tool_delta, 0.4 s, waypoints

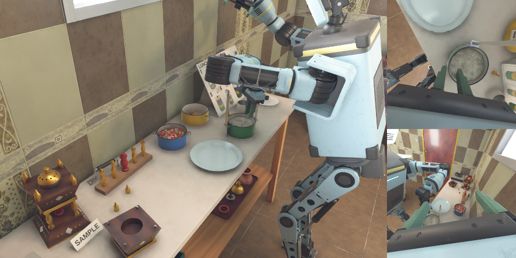R 202 299 1569, -33 27 -91, -89 -40 21, 110. L 257 703 1296, -12 99 0, -38 -5 92, 24. Base. Camera 846, 0 52 85, 100 0 0

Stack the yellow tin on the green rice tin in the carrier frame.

R499500500 L563544380491499548500 B500500500
